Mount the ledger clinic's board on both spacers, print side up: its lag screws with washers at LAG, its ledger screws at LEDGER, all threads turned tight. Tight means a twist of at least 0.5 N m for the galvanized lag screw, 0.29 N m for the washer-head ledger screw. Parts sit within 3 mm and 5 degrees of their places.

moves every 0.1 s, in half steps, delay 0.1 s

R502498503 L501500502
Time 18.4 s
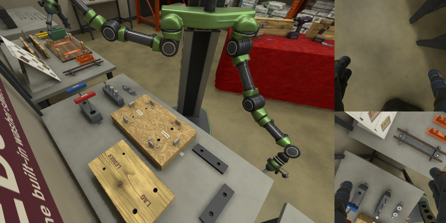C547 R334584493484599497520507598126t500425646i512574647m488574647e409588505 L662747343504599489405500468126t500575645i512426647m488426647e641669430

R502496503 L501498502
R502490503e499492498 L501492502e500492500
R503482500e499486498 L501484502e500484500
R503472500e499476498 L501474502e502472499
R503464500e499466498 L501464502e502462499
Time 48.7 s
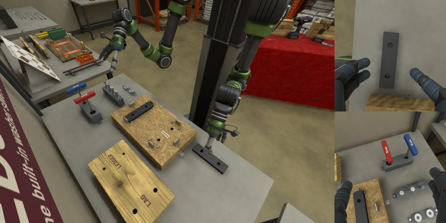C547 R420601425446577466447500584126t500425646i512574647m488574647e489624485 L553649337518597483431500427067t500543645i512458647m488458646e596628427

R501556501e499558499 L501556501e499558499
R501556501e499558499 L501558501e499558499
R501556501e499558499 L501556501e499558499
R501550501e494556497 L501550501e499558496
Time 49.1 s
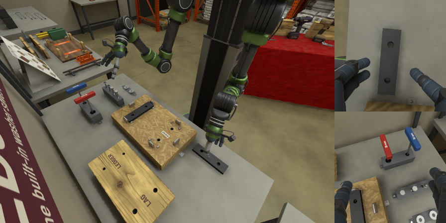C547 R420610425446577466447500584126t500425646i512574647m488574647e489633485 L553658337518597483431500427067t500543645i512458647m488458646e596637427

R501538501e489548494 L501538501e496554493
hold
hold
hold
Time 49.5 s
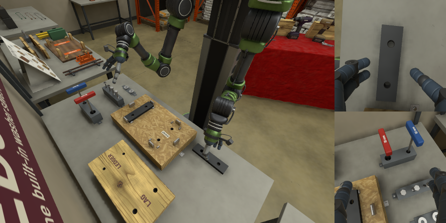C547 R420616425446577466447500585126t500425646i512574647m488574647e488641485 L553664337518597483431500427067t500543645i512458647m488458646e596645427

hold
L501504501
L501518501
L500536503
L500554503
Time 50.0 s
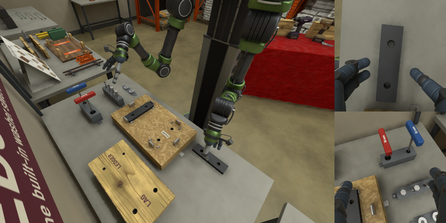C547 R420616425446577466447500584126t500425646i512574647m488574647e488641484 L553664337517597483431500427067t500543645i512458647m488458646e596645427

L499564504
L500562503
L500552503
L501534501
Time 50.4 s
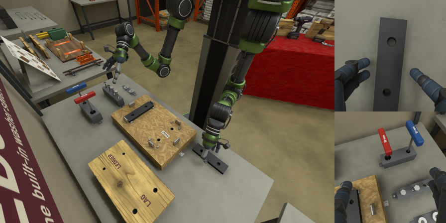C547 R420616425446577466447500584126t500425646i512574647m488574647e488641484 L553673338518597484431500427067t500543645i512458647m488458646e598645430

hold
hold
L501504501
hold
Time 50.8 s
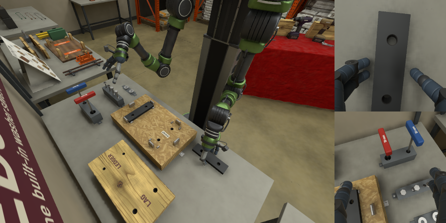C547 R420616425446577466447500584126t500425646i512574647m488574647e488641484 L553677338518597484431500427068t500543645i512458647m488458646e598645431

hold
Lt500491501i500508500m500509501
Lt500488501i500512500m500512501
Lt500488500i500512500
Lt500495500i500505500m500512500
Lm500507500
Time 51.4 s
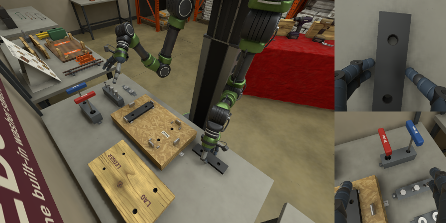C547 R420616425446577466446500584126t500425646i512574647m488574647e488641484 L553677338518597484431501427051t500533646i512467647m488461647e598645431

Lt500494498i500504499m500503499
Lt500489497i500509498m500506499
Lt500486496i500512497m500509498
L501492501t500488497m500510499
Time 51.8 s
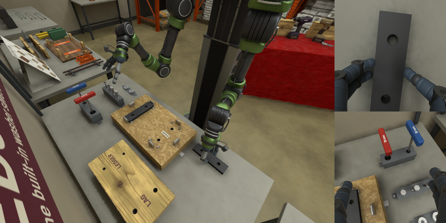C547 R420616425446577466446500584126t500425646i512574647m488574647e488641484 L553677338518597484431501427047t500529645i512467647m488463646e598645431

L503472500499502501500t500488497i500515497
L501450501499510501500
L496432501499522501500
L490430501499534501500
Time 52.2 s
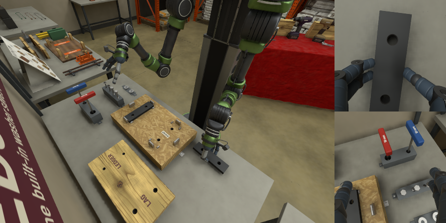C547 R420616425446577466447500584126t500425646i512574647m488574647e488641484 L553673338517597483430500429045t500529645i512467647m488466646e598645430

L486438500500544500500
L484446498500550500500
L482452498500552500500
L483456500500552500500
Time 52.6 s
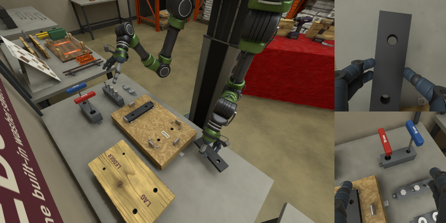C547 R420616425446577466447500584126t500425646i512574647m488574647e488641484 L550664337513597480415500447045t500529645i512467647m488466646e596645428

L482456498500554500500
L482456498500554500500
L482458498500554500500
L477460503500554500500
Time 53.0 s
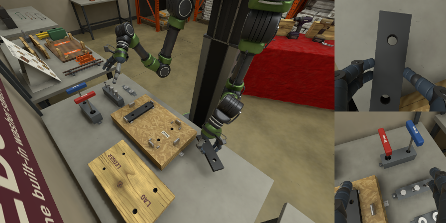C547 R420616425446577466447500584126t500425646i512574647m488574647e488641484 L547657337507597477404500472045t500529645i512467647m488466646e593646423

L467464510500554500500
L450472524500554500500
L430482537500554500500
L413490551500552500500
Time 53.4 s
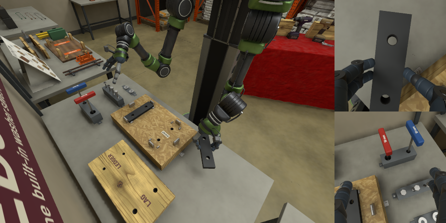C547 R420616425446577466447500584126t500425646i512574647m488574647e488641484 L541652339500597476400500501045t500529645i512467647m488466646e590646417

L400496561501552501500
L396498565501554501500
L393500568501554501500
L392500567500554500500
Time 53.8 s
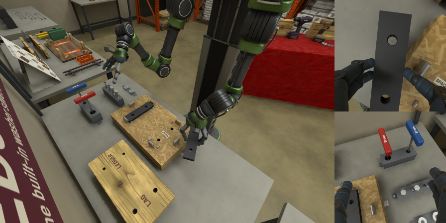C547 R420616425446577466447500585126t500425646i512574647m488574647e488641484 L526652347494597477404501528045t500529645i512467647m488466646e588645415

L392500567501554501500
L395500567501552501500
L396500565501550501500
L409500558501546501500
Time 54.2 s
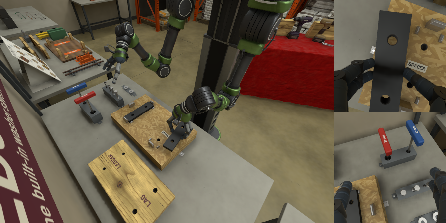C547 R420616425446577466447500585126t500425646i512574647m488574647e488641484 L509652357487597479416501554045t500529645i512467647m488466646e583645411

L427498546499536501500
L450498532500526503500
hold
hold
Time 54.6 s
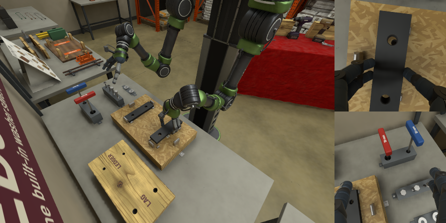C547 R420616425446577466447500584126t500425646i512574647m488574647e488641484 L498652364483597482428500569045t500529645i512467647m488466646e577644409

hold
hold
hold
L500514503500496500500
L500528503500494500500
